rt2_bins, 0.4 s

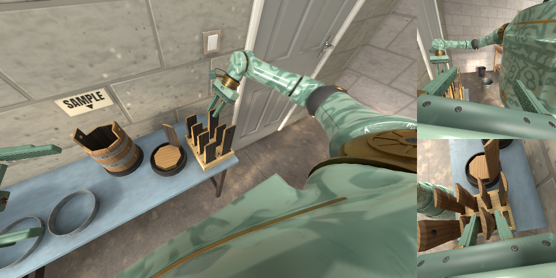R 493 -277 216, 0 55 -84, 100 1 0, 32. L 293 151 417, -27 -96 -7, -94 28 -19, 110. Base. Head -30 53. Camera 110 -37 627, 52 -30 -80, -50 -87 0

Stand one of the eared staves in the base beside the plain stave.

0 128 128 127 128 128 126 249 128 128 128 128 128 128 0 128 128 128 128 128
